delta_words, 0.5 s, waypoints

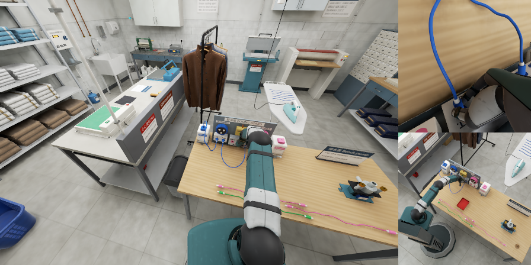R 383 839 741, 68 60 42, -71 69 16, 2, tips 19 36 123, 17 60 125, 7 45 62. Base. Camera 1726, 0 69 73, 100 0 0

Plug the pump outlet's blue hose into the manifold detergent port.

R left 1 up 1 near 1 tipaway 1 close 2t499522491i504474489m500500500 B500500500
